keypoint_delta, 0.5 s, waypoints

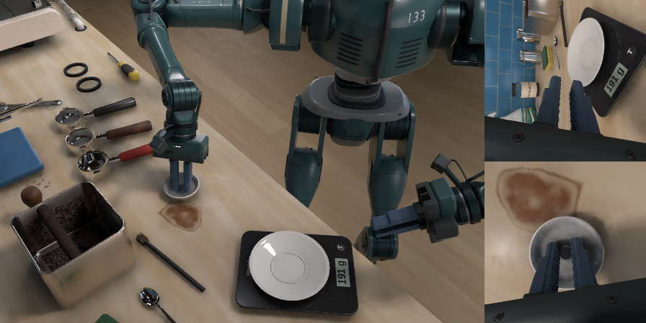R -145 727 674, -7 95 -30, -98 -1 20, 15. L 229 612 467, -93 37 -5, 37 93 1, 12. Camera 750, -1 70 72, 100 1 0

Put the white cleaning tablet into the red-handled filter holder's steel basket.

R477437510489499499499499501 L500500500500500500500500500
